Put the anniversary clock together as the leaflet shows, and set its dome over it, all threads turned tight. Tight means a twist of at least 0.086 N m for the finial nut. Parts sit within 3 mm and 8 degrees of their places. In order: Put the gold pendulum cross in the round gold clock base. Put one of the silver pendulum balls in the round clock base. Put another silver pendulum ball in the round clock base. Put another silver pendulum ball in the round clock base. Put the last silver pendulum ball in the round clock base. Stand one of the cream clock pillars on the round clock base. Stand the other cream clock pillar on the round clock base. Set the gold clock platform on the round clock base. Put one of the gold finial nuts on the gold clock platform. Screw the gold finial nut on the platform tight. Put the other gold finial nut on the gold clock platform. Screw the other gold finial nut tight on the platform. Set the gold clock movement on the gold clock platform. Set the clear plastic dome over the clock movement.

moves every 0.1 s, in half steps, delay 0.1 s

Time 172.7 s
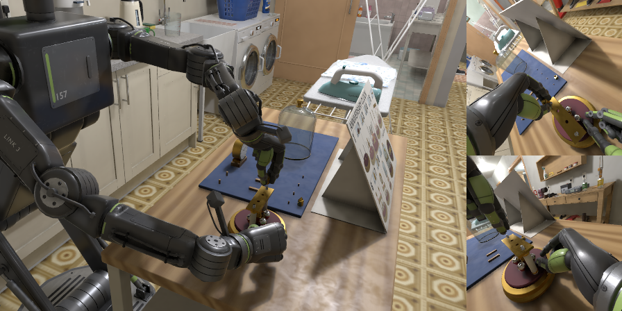C529 R528640419510555583598479502000t518539625i516557626m506544575r490540566l479539559e430604397 L528619439499600499433499426006t516464624i523446625m506441625r490457556l478458551e486567493

R498516504t489496500
R498516504t488496499
Rt487496499
Rt486496499
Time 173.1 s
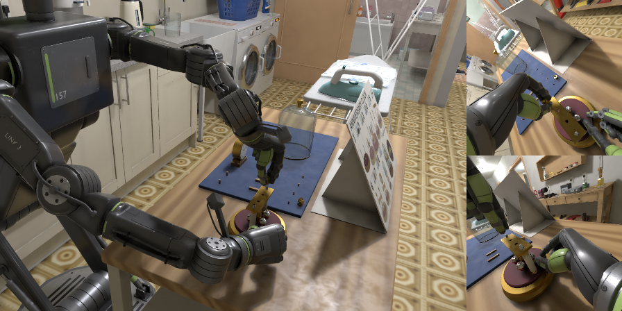C529 R528640419510554583598479502000t520539624i516557626m506544575r490540566l479539559e431603398 L528619439499600499433499426006t516464624i523446625m506441625r490457556l478458551e486567493

Rt485496500
Rt484496500 L501500502
R496518505t483496500 L503504501
Rt482496499 L504508502
L504508502
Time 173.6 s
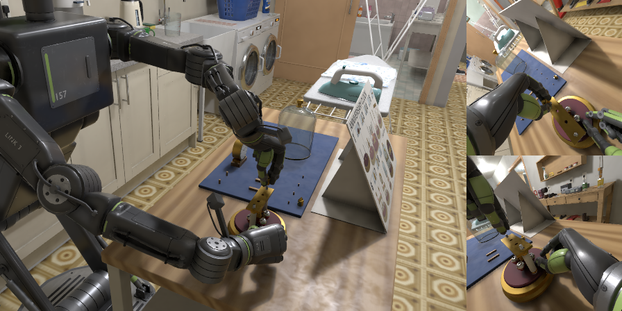C529 R528640419510554583598479502000t519538624i516557626m506544575r490540566l479539559e431603398 L528619439499600499433499426006t516464624i523446625m506441625r490457556l478458551e486568493

Rt481495499 L504508502
R498520504t480495499 L503510501t499489496m500508496
L501510502
Rt479495498 L501510502
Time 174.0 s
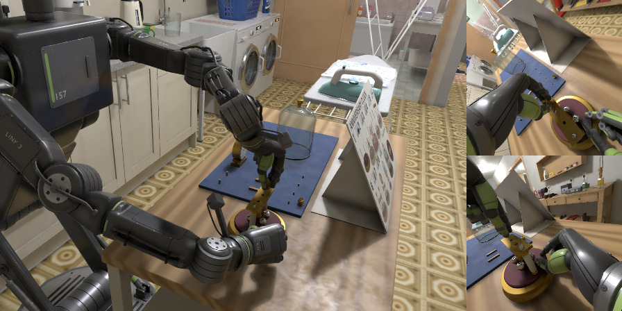C529 R528640419510554584598479503000t519538624i516557626m506544575r490540566l479539559e432603398 L528622439499600499433499426006t515464624i523446625m506441625r490457556l478458551e485569492

Rt478495498 L501508502
Rt478495498 Lt499487496i499505498m500509496
Rt477494498 L501500502t500485495i499506498
hold
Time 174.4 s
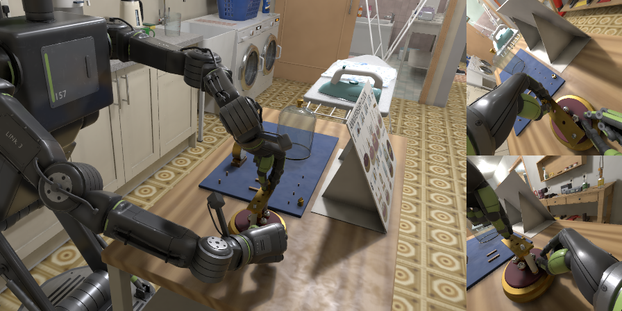C529 R528640419510554584598479503000t517539623i516557626m506544575r490540566l479539559e432602398 L529623439500600499433499426005t515464624i523446625m506441625r490457556l478458551e485570492

Rt478493499
Lm499510496
Rt478492499
hold
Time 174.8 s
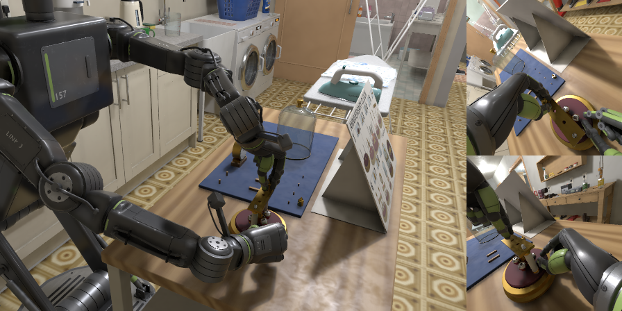C529 R529640419510554584598479503000t517539623i516557626m506544575r490540566l479539559e432602398 L529623439499600499433499426005t515464624i524447625m506441625r490457556l478458551e485570492

Rt479491499 L498500501500508500500t499487496i499504498m500508497
Rt479490500 L497500502500534500500t499488496
L498500501500564500500t499489497m500507497
Rt479489500 L498500501501586502500t499490497i499504499
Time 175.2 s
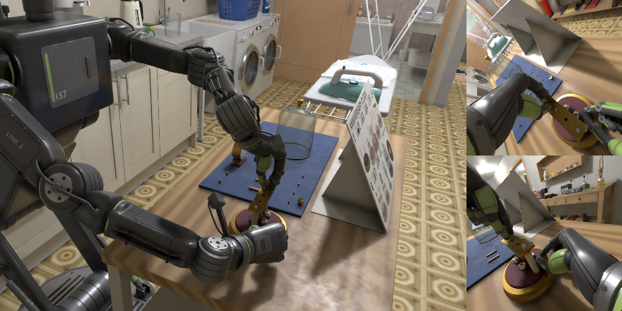C529 R529640419510554584598479502000t517540624i516557626m506544575r490540566l479539559e432602398 L528623439499600499421499439005t515463624i524446625m506440625r490457556l478458551e487570496

L498500501501592502500i499503499e531490588
Rt480488500 L498500501500586500500t499491497m500508497
R492524502498500504500t480487500 L498500501500568500500
L498500501500538500500
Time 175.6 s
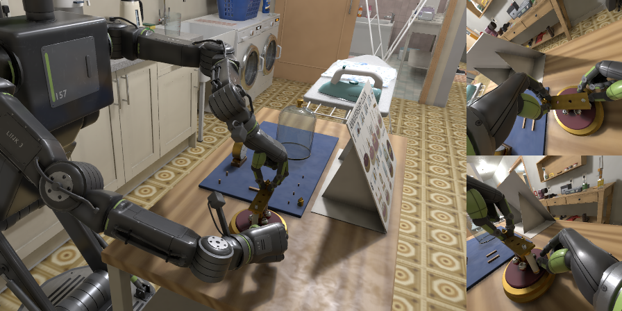C529 R529640419510554584598479502000t516540624i516557626m506544575r490540566l479539559e432602398 L528623439499600500400499500005t515464624i524446625m506440625r490457556l478458551e494568513

Rt481486500
Rt481485500 Lm500507497
hold
Rt482485500 L500500500500508500500
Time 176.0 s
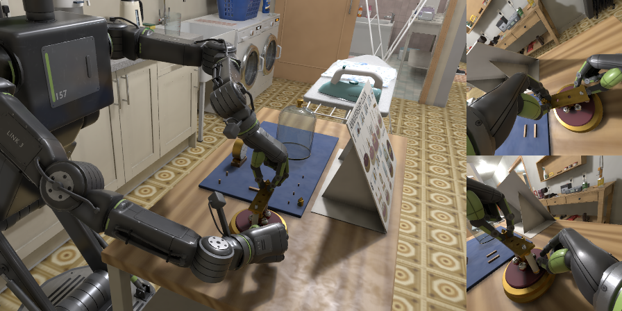C529 R529640419509554584598479502000t516540624i516557626m506544575r490540566l479539559e432602398 L528623439499600500400499510005t515464624i524447625m506440625r490457556l478458551e495568518

R491524501t482484500 L498500501500534500500
Rt482484501 L499500503500562500500e507498554
Rt482484501 L498502504501584502500
L498502504501594502500
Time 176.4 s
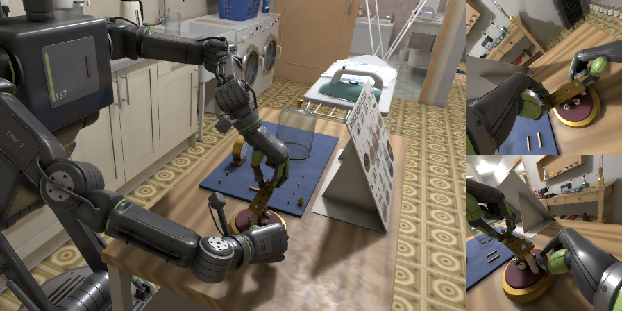C529 R529640419509554584598479502000t517538624i516557626m506544575r490540566l479539559e432602398 L527623439499600501409499542005t515464624i524447625m507441625r490457556l478458551e496568524

L498502504500586500500
Rt483485501 L499500503500568500500
L500500500500538500500e499502510
Re498508504 L500500500t500492497i499502499
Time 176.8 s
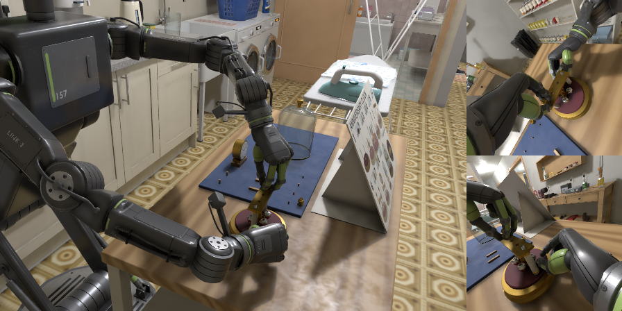C529 R529640419509554584598479502000t517538624i516557626m506544575r490540566l479539559e432602398 L527622440499600501446498584005t515464624i524447625m507441625r490457556l478458551e496570533

L500500500500502500500t499494498i499500500m499506498
Rt483485501
Lt500493498
L500500500500508500500t500494498
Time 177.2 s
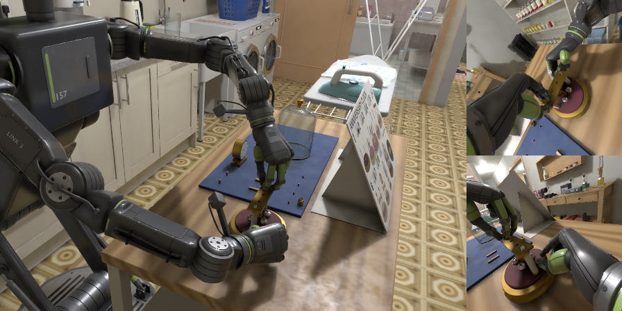C529 R529640419510554584598479502000t517538624i516557626m506544575r490540566l479539559e432602398 L527622440499600501448499586006t515464624i523446625m506441625r490457556l478458551e496570534

L499502503500534500500
L499502503501560502500
L499502503501572502500t499493498i500502499m500506497
L499502503500576500500t499492498i500503499
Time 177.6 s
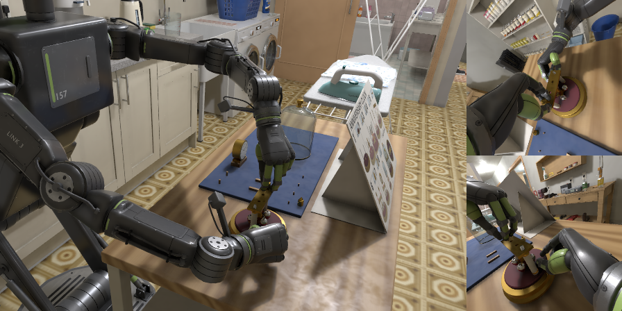C529 R529640419510554584598479502000t517537624i516557626m506544575r490540566l479539559e432602398 L527623440499600502477498597006t516464624i523445625m506441625r490457556l478458551e496571533

L498500504502578499500t499490497i499504499m500507497
Rt483486501 L498500504502578499500
L497500502500558500500t499491497i499503499
L498500501500526500500
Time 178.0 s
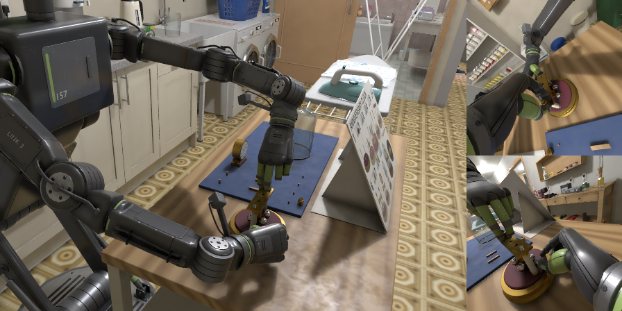C529 R529640419509554584598479502000t518537624i516557626m506544575r490540566l479539559e432602398 L527623441500600501532499595005t515464624i523446625m506441625r490457556l478458551e495575524

Rt482487500 L498500501500506500500
hold
Rt482488500 Lt499492497i500501499m500506497
Lt499494498i500501500m500505498
Lt500498499m500502499e500492500
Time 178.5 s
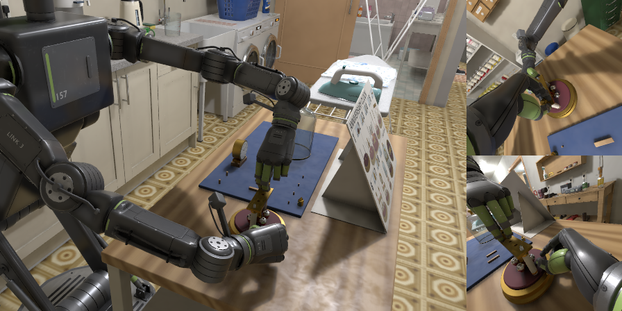C529 R529640419509554584598479502000t518537624i516557626m506544575r490540566l479539559e432602398 L527623441500600501538499593005t515464624i523446625m506441625r490457556l478458551e495575521

L500500500500494500500t500501500i500499500m500499500
L500500500500472500500t500503500i500497500m500497500
Rt482489500 L500500500500446500500t500505500i500495500m500495500
L502498499500430500500t500505500i501489500m500494500r500501502l500501501
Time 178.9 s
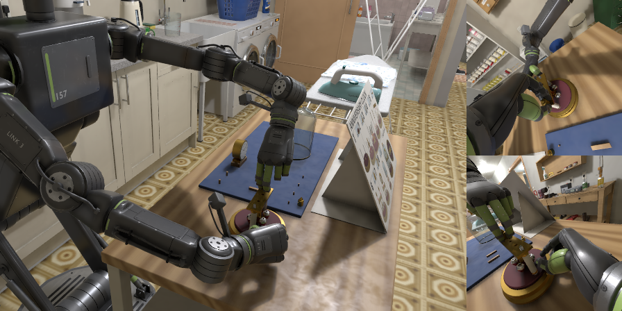C529 R529640419509554584598479502000t518537624i516557626m506544575r490540566l479539559e432602399 L527623441500600501524499597009t515467624i523445625m506439625r490457556l478458551e495574523

L502498499499422498500t500503500i500488500r500502506l501502505
L502498499499420498500i500490500m501500500r500501505l500502504e503472533
Re498506501 L499498498498422501500i500496500r500501503l501502504
L501498497498424501500i500500501r500502504l500501504
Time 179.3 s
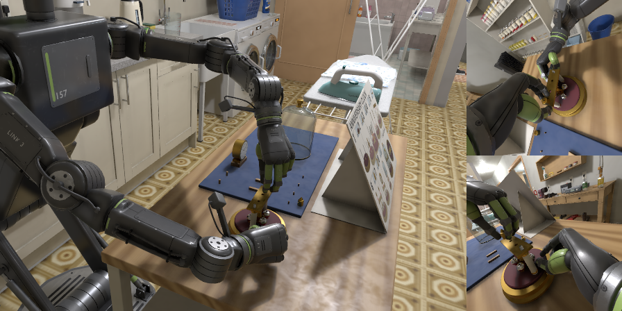C529 R529640419509554584598480502000t518537624i516557626m506544575r490540566l479539559e432602399 L528622441500600502467498594021t515470624i524433625m506435625r490459561l478460555e496570534

L499498498498418501500i500503500
L501496497500412500500
Rt482489500 L501496497500408500500i500502500r500500502l501500502
L501496497499404498500
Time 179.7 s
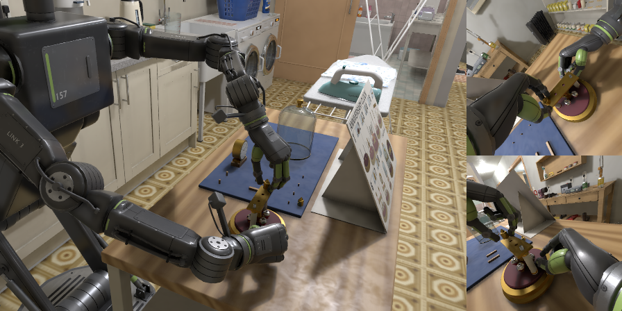C529 R529640419509554584598479502000t518537624i516557626m506544575r490540566l479539559e432602398 L528622440498600501418498558020t515470624i524435625m507436625r490461564l478461558e496567531

L501498497499400498500
L501498497498400501500r500499501
Rt481490501 L499498498498400501500e480504403
L499498498500400500500
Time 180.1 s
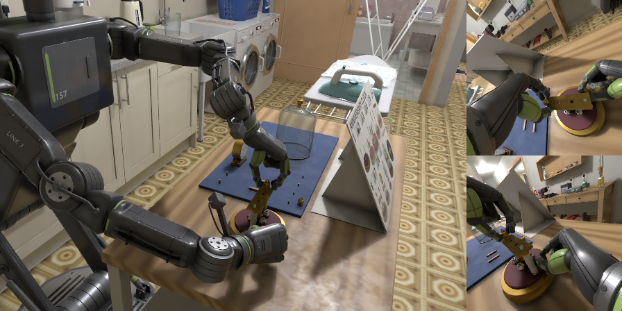C529 R529640419509554584598479502000t518537624i516557626m506544575r490540566l479539559e432602398 L528622440499600499401499487019t515470624i524436625m507436625r491460566l479461560e495568516

L497498499501406502500
Rt481489500 L496500500501416502500
L498500501500444500500
L498500501500476500500
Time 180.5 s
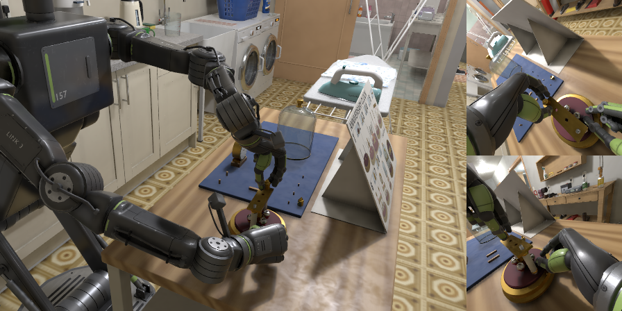C529 R529640419509554584598479502000t519538625i516557626m506544575r490540566l479539559e432602398 L528622439499600499429499429019t515470624i524436625m507436625r491460566l479461560e488570496

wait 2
Rt481488500
hold
Rt480487500
L501500502
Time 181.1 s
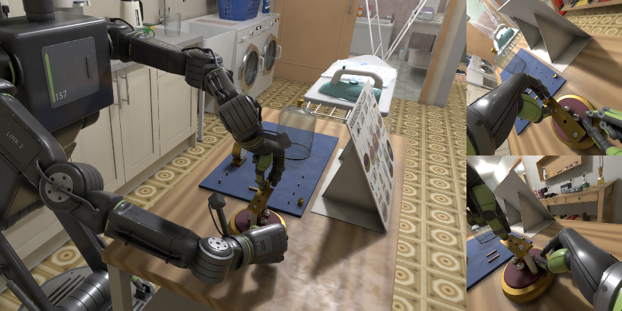C529 R529640419509554584598479502000t519538625i516557626m506544575r490540566l479539559e432602398 L528622439499600499433499426019t515470624i524436625m507436625r491460566l479461560e486570493

Rt480487499
L501500502
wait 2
L500498500500498500500t500497500i500505500m500504500
hold
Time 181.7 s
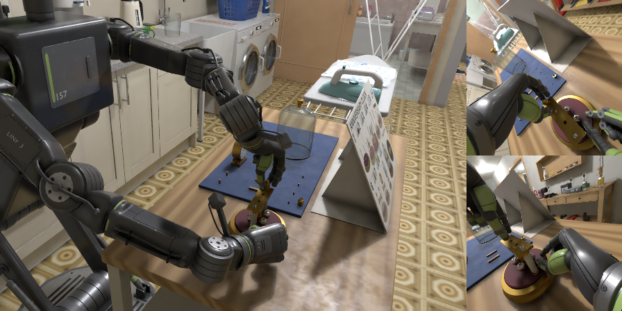C529 R529640419509554584598479502000t518537623i516557626m506544575r490540566l479539559e432602398 L528622440499600499433499426019t515470624i524436625m507436625r491460566l479461560e486570493

Li500505500m500504500
L498500501500502500500t500497500i500505500
Rt480488501 Li500505500m500499500
Lt500497501i500505500
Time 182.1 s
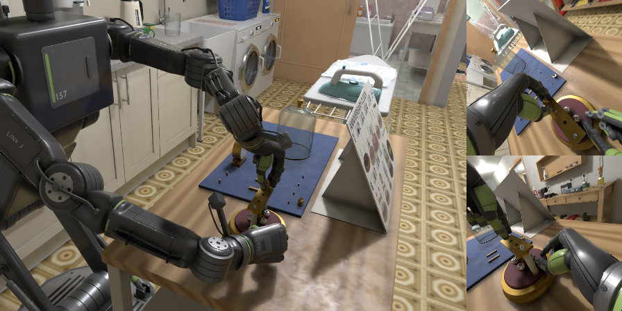C529 R529640419509554584598479502000t518537623i516557626m506544575r490540566l479539559e432602398 L528622439499600499433499426011t515467624i524442626m507439625r491460566l479461560e486570493

Lt500501501i500501500m500501500
Lt500497499i499502499m499503499r499500499l500500499
Rt480488500 L501498502500504500500t500496498r500500497l500500498
L501498502500528500500i499503499l500500497e516492530
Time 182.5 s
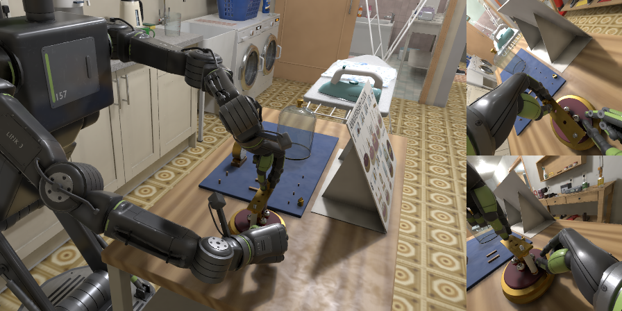C529 R529640419509554584598479502000t518538624i516557626m506544575r490540566l479539559e432602398 L528622439499600499433499426009t516466624i524444626m506439625r490460566l479461559e486570493

L501498502500558500500m500503499r500500497
Rt480489500 L499498503501580502500t500496499i499503499m500504499r500500497l501500497
L500498504501594502500t499494499
L502500503500598500500t499493498i499503499r500500497l501499498e528488595
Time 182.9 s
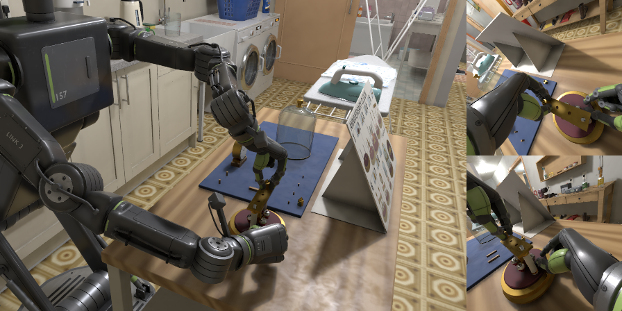C529 R529640419509554584598479502000t518538625i516557626m506544575r490540566l479539559e432602398 L528622439498600500407498465007t516466624i523446625m506440625r490460562l479461556e491569504

L502500503500598500500t499491497m500503498r500500497l500499498
Rt480488499 L502500503500598500500i500503499l500500498
L502500503500600500500t498491497m500504498r500499497l500500498
L502500503500596500500l500499498
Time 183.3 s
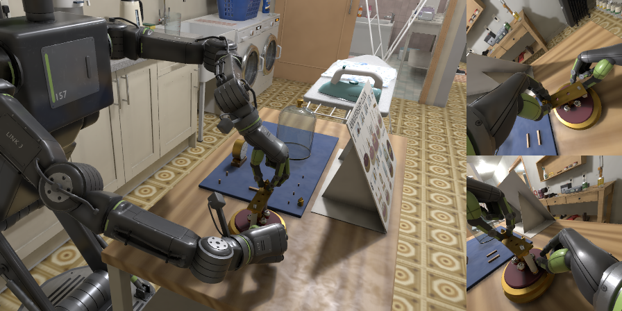C529 R529640419509554584598479502000t518538624i516557626m506544575r490540566l479539559e432602398 L528622439498600501408498538006t517465624i523446625m506441624r491460559l479461553e496568523

L502500503500594500500e501496546
L502500503500588500500
L504500502500580500500t497493498r499499499l500499499
L504500502500578500500
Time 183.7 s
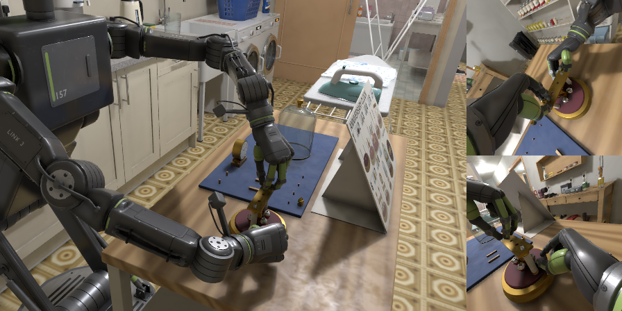C529 R529640419509554584598479502000t518538624i516557626m506544575r490540566l479539559e432601399 L527622440499600502452498588006t517464624i524446625m506440625r491459557l479459552e496568533

L503500501500578500500
L501500502501578502500r500498499
L501500502501578502500
L500500500501574502500t498491497i499504498m500506498
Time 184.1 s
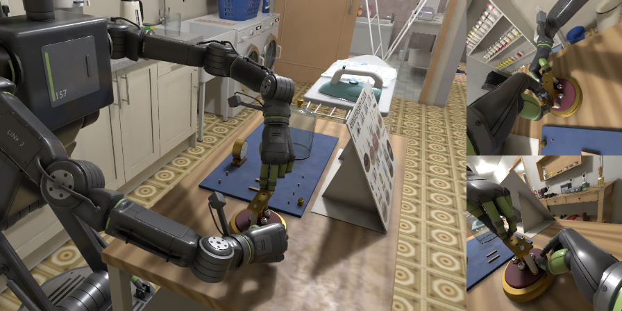C529 R529640419509554584598479502000t518538624i516557626m506544575r490540566l479539559e432601399 L528622440501600502508498600006t516464624i524446625m506440625r490457556l478459551e496572529

L497500499498550501500
Rt480488501 L497500499498520501500
Lt498491497i500502500
hold
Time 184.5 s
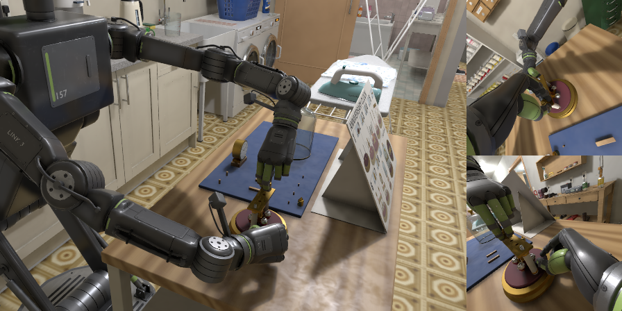C529 R529640419509554584598479502000t518538624i516557626m506544575r490540566l479539559e432601399 L528622440501600501538499593005t515465624i523448624m506441625r490457556l478459551e495574520

Lt499492498i500501500m500505498
Rt481487500 Lt499497499m500502499
L499500498501496502500t500501500i500499499m500499500
L499500498500474500500t500503500i500497500m500497500e505494525
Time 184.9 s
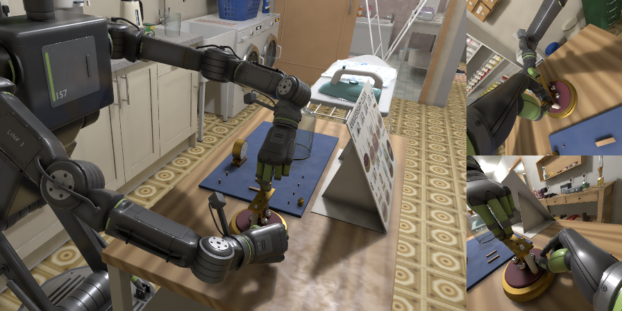C529 R529640419509554584598479502000t517539625i516557626m506544575r490540566l479539559e432601399 L528622440500600501537499593006t515465624i524448625m506440625r490457556l478459551e495574520

Rt481486500 L500500500500448500500t500504500i500495500m500496500
L501498502500432500500m500497500
Rt481485500 L500496500499426498500t500501500i500496500
L499498498497424499500i500495500r500501502l500501501
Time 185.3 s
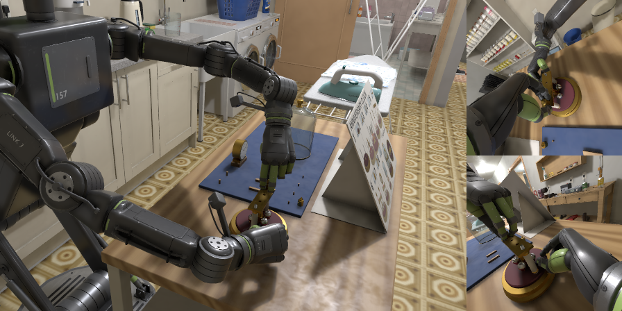C529 R529640419509554584598479502000t518539624i516557626m506544575r490540566l479539559e432602398 L528622440500600502498498600014t515469624i524443624m506437625r490457556l478459551e496572529

L499498498498424501500i500495500
Rt482485500 L499498498498424501500r500502502l500500502
Rt482485500 L499498498498420501500t500501500i500497501r500503503l500501503
Rt482485500 L500498500500416500500r500502506
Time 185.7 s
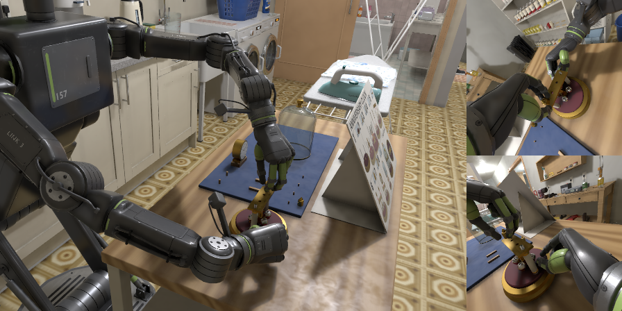C529 R529640419509554584598479502000t517538624i516557626m506544575r490540566l479539559e432602398 L528622440499600501444499583017t515469624i524438624m506437625r490458558l478459552e496567534

Rt482485500 L499498498500412500500l501502503
L501498497498406501500r500499504l501501503
L501498497498402501500r500500502
L499498498500400500500i500499500m500499500r500500502e488498417
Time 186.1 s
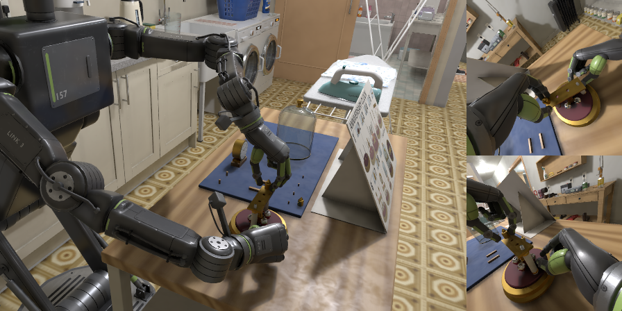C529 R529640419509554584598479502000t517538623i516557626m506544575r490540566l479539559e432602398 L528622440498600500405498530018t515470624i524437625m506436625r490460564l479461556e496566526

Rt482486501 L499498498500400500500r500500502l500500502
L500498500500398500500
L498500501501402502500
L497500499501414502500l500500501e462506409
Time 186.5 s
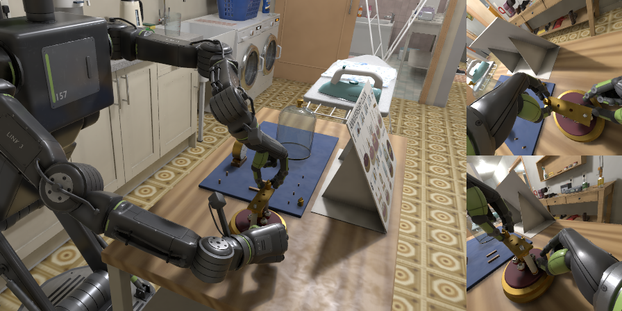C529 R529640419509554584598479502000t518537624i516557626m506544575r490540566l479539559e432603398 L528622440499600499410498457019t515470624i524436625m506436625r490460566l479461558e492567507

Rt482487501 L496502500500434500500
L497500502500466500500
hold
hold
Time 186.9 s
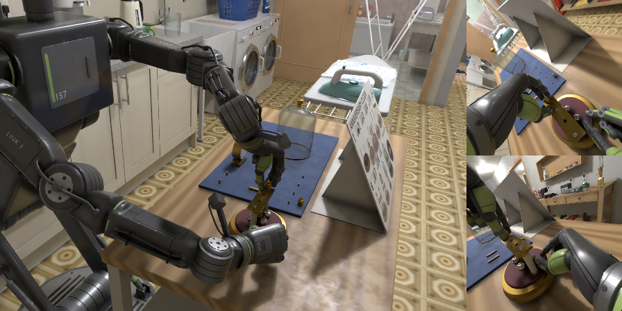C529 R529640419509554584598479502000t518537624i516557626m506544575r490540566l479539559e432602398 L528622439499600499433498426019t515470624i524436625m506436625r490460566l478461559e486568494

hold
Rt482488501 L500498500500498500500t500496500i500505500m500504500
hold
L500498500500500500500m500504500
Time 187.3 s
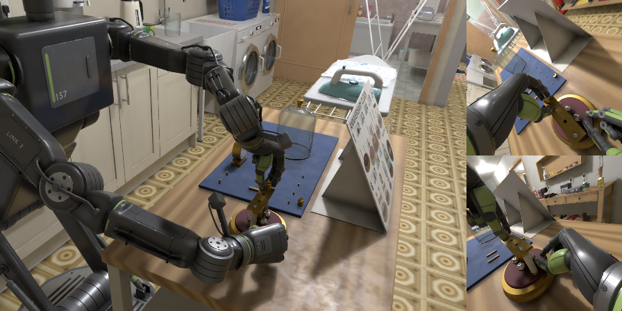C529 R529640419509554584598479502000t518538624i516557626m506544575r490540566l479539559e432602398 L528622439499600499434498425016t515469624i524438625m506437625r490460566l478461559e486568493

L501500502500502500500t500497500i500500499m500504500
Lt500497500m500504500
Li500499500m500499500
Lt500501500m501500500
